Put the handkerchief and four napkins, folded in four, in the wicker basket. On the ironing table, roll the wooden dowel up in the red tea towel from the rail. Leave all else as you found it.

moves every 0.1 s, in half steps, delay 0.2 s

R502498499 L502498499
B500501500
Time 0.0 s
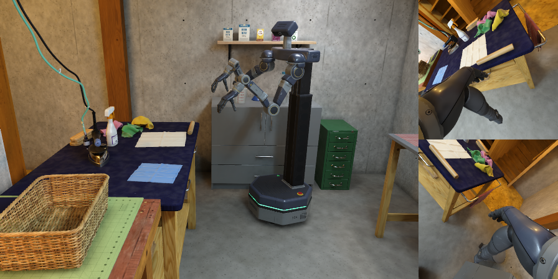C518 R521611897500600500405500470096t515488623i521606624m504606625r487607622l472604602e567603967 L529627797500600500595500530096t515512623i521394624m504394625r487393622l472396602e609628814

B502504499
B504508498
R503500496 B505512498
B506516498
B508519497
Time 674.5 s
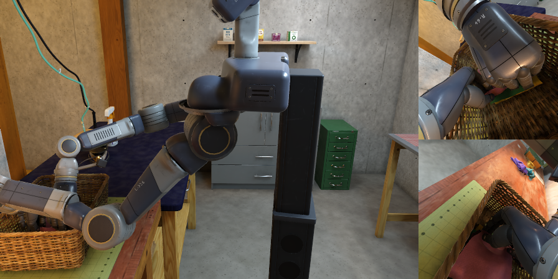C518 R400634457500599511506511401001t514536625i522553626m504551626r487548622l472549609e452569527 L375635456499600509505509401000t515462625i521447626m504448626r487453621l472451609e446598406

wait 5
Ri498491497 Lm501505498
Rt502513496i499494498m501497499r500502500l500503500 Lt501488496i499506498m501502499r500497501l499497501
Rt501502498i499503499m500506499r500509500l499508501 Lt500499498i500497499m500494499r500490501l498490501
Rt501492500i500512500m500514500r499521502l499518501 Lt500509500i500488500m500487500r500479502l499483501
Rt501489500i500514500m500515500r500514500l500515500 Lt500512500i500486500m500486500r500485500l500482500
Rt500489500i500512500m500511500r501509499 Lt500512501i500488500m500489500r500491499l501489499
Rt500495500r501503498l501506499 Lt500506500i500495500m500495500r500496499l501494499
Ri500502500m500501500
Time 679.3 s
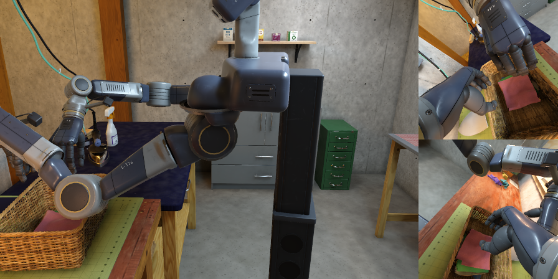C518 R404589469506600496487497401040t515519624i521575626m504574626r487575622l472576609e455553552 L376588453506600504518503402040t515480624i521426626m504426626r487426622l472423609e434579404

R515500544492532497500e534504559 L511500481508478494500
R515500544490534498500e537506557 L513498480508476494500
R514500547490534498500 L513498480507476496500
R513500549490534498500 L514500480507478496500
R513500549492534497500 L514500480508478494500
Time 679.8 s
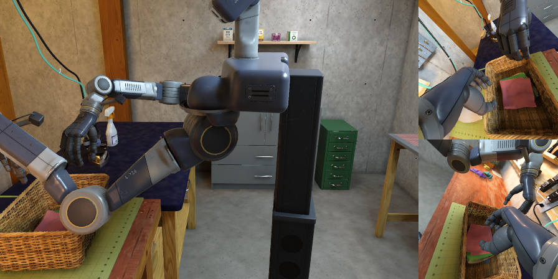C518 R408588481505599486457489410040t514519624i521575626m504574626r487575622l472576609e466554569 L378587447508599514539509408040t515480624i521426626m504426626r487426622l472423609e439586400

R514500551492532497500 L516500479508476494500
R513502554490532498500e551502544 L516500479509476496500
R513502554490534498500 L518498478509478496500
R514500556492534497500 L521498479506478495500
R513502558492532497500 L522500478506478495500
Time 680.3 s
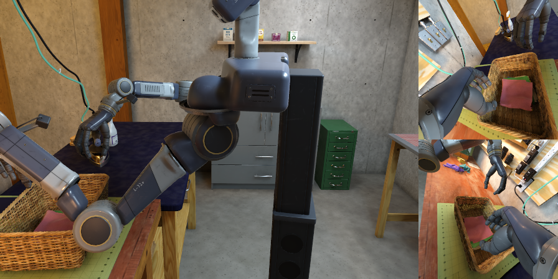C518 R410589494501597477432484428040t514519624i521575626m504574626r487575622l472576609e477556580 L381587442509597523557514419040t515480624i521426626m504426626r487426622l472423609e444592397

R512504561492532497500 L523502480509478496500
R510504562492534497500e556500528 L523502480509478496500
R509504564493534499500e561496528 L523500480506478495500
R510506566493534499500e557502521 L524500477506476495500
R511506568492534497500e558506518 L527500478508476494500
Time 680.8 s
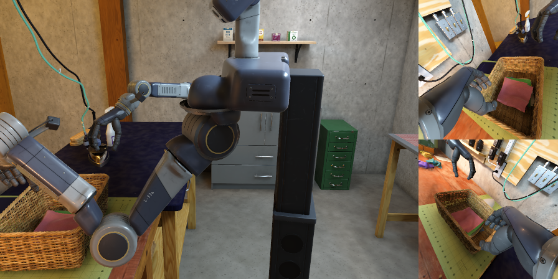C518 R413590512493595469411480458040t515519624i521575626m504574626r487575622l472576609e497556591 L388588436507594533575516436040t515480624i521426626m504426626r487426622l472423609e453601396

R509506569490532498500e555508513 L529502477508478494500
R509508572490532498500e554508509 L529502477509478496500
R508510574492534497500e553510507 L529502477509478496500
R508510574492534497500e549510505 L531502476506478495500
R508508570493530499500e546506504 L530502479506480495500
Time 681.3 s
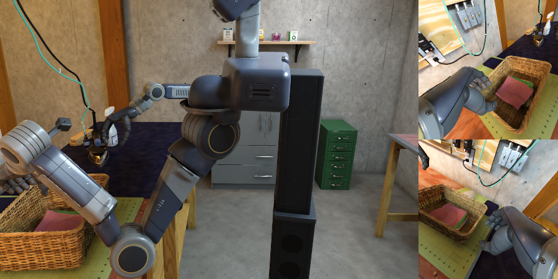C518 R414592530485592464403480488040t514519624i521575626m504574626r487575622l472576609e511558595 L394588431504591541587517455040t515480624i521426626m504426626r487426622l472423609e460607396

R506506544496518500500e524506499 L520502486505488497500
R503502514 L507500496502496499500
R500498500502502499500
hold
R501498497
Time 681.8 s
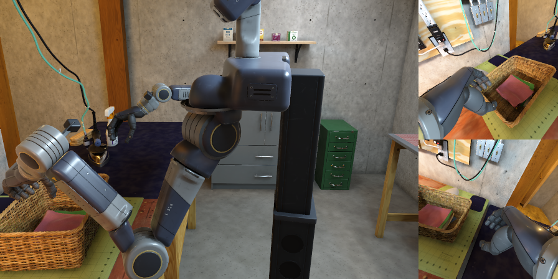C518 R415593542480591463402481507040t514519624i521575626m504574626r487575622l472576609e521560596 L399588428501589545593516466040t515480624i521426626m504426626r487426622l472423609e465611397

L504498498
hold
hold
R501500497 L503500496
hold
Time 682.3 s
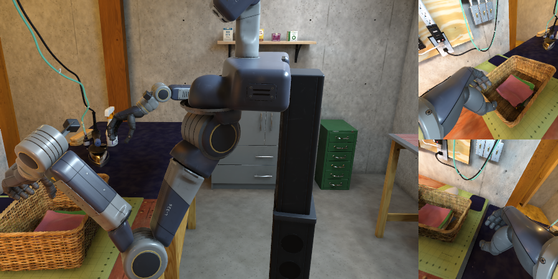C518 R415593542480591463402481507040t515519624i521575626m504574626r487575622l472576609e521560596 L399588427501589545593516466040t515480624i521426626m504426626r487426622l472423609e465610397

hold
R504498498
hold
B500498500
L502498499 B498492501
B496483502
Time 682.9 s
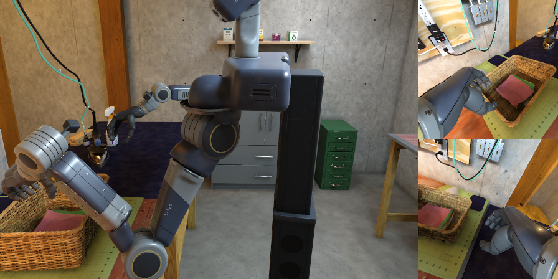C518 R415593542480591463402481507040t515519624i521575626m504574626r487575622l472576609e521560596 L399588427501589545593516466040t515480624i521426626m504426626r487426622l472423609e465611397

B495474502
B494465502
B492458502
B490452503
B489446504
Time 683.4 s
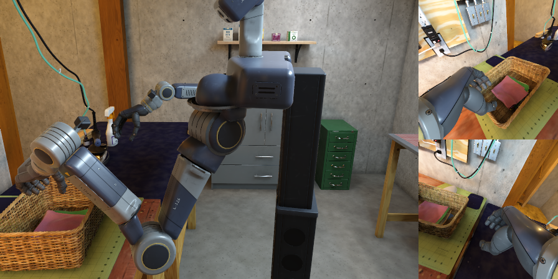C518 R420593553480591464402481506040t515519624i521575626m504574626r487575622l472576609e526560611 L404588438501589545593516467040t515480624i521426626m504426626r487426622l472423609e472610411

B489442505
B488440504
B488438504
B488437504
B488437505
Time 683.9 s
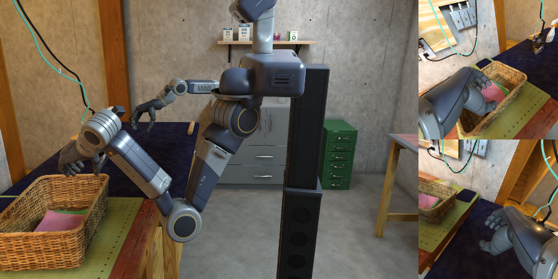C518 R431593581481591463402481505040t515519624i521575626m504574626r487575622l472576609e537560641 L418588466500589545594516468040t515480624i521426626m504426626r487426622l472423609e486610441

B488439504
B489443504
B490447504
B491453504
B492460503
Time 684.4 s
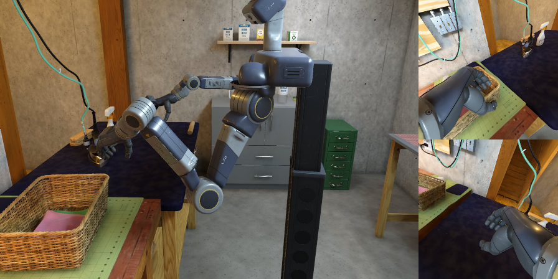C518 R443593612481591462402481503040t515519624i521575626m504574626r487575622l472576609e547560672 L431588497499589545594516470040t515480624i521426626m504426626r487426622l472423609e500610471

B493467502
B495474502
B497483501
B498492500
B499497500
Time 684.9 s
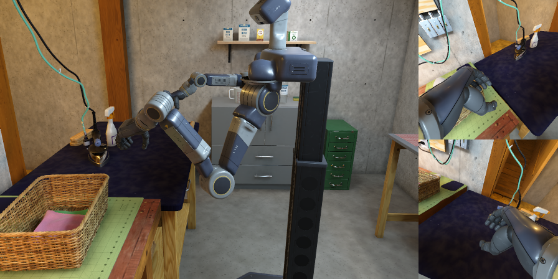C518 R449593629481591462402481502040t515519624i521575626m504574626r487575622l472576609e552560688 L439588514499589545594516471040t515480624i521426626m504426626r487426622l472423609e507610487

B501496500
B502492500
R503500505 B502487500
B502482500
B502477500
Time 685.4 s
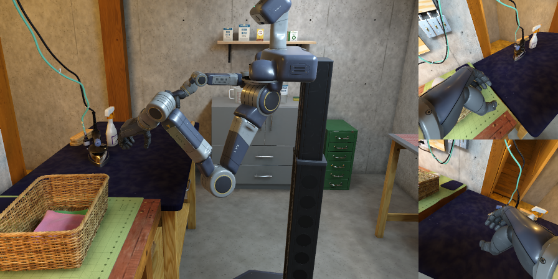C518 R449593631482591463402481502040t515519624i521575626m504574626r487575622l472576609e553560692 L439589516499589545594516471040t515480624i521426626m504426626r487426622l472423609e507610490

B503474500
B503470500
B504467500
B505463500
B505460500
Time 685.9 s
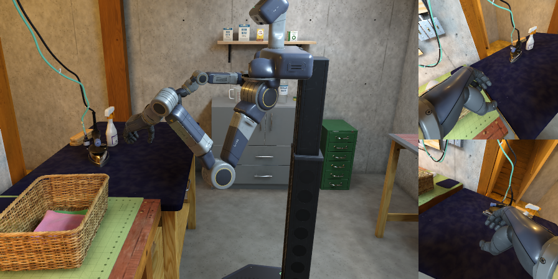C518 R451593646482591463402481502040t515519624i521575626m504574626r487575622l472576609e554560708 L440588531499589545594516471040t515480624i521426626m504426626r487426622l472423609e508610506

B505456500
B506453500
B506450500
B506447499
B506444499
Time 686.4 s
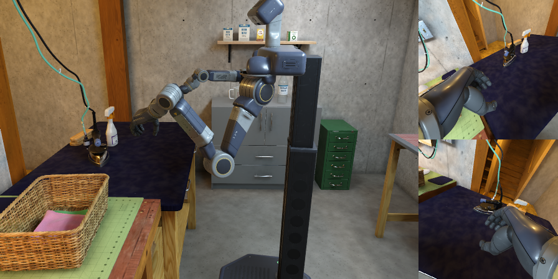C518 R451593668482591463402481502040t515519624i521575626m504574626r487575622l472576609e554560727 L441588553499589545594516471040t515480624i521426626m504426626r487426622l472423609e509610526

B507442500
B508440500
B508438500
B508436500
B508435500
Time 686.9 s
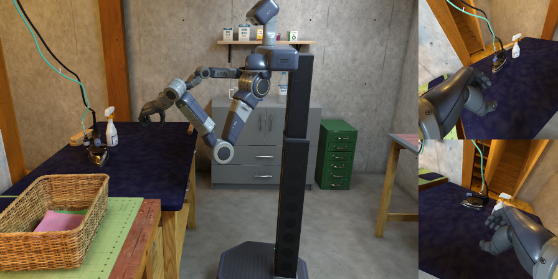C518 R453593700481591463402481502040t515519624i521575626m504574626r487575622l472576609e556560759 L443588585499589545594516471040t515480624i521426626m504426626r487426622l472423609e510610558

B508434500
B508432500
B508431499
B508431499
B508431500
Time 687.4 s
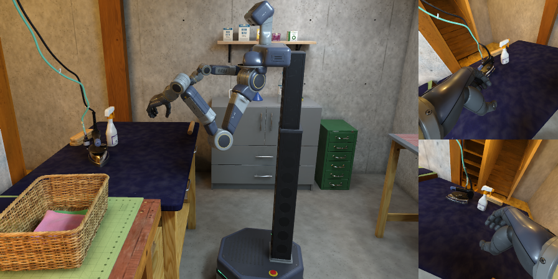C518 R455593737481591463402481502040t515519624i521575626m504574626r487575622l472576609e558560796 L444588622499589545594516471040t515480624i521426626m504426626r487426622l472423609e512610595

B508431500
B508432500
B509433500
B508433500
B508434500
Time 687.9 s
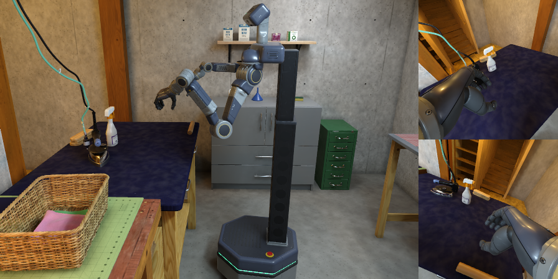C518 R457593781481591462402481502040t515519624i521575626m504574626r487575622l472576609e561560843 L446588665499589545594516470040t515480624i521426626m504426626r487426622l472423609e514610642

B508435500
B508437499
B507439499
B507441500
B507443500
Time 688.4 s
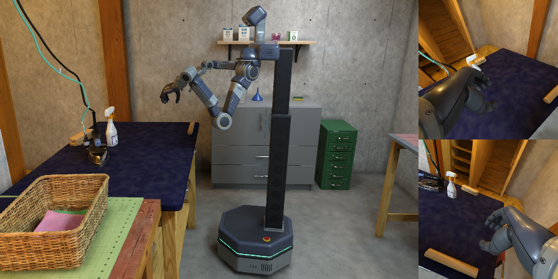C518 R459593818481591462402481502040t515519624i521575626m504574626r487575622l472576609e563560879 L448588702499589545594516470040t515480624i521426626m504426626r487426622l472423609e516610678

B507446500
B506448500
B506451500
B505454500
B505458500
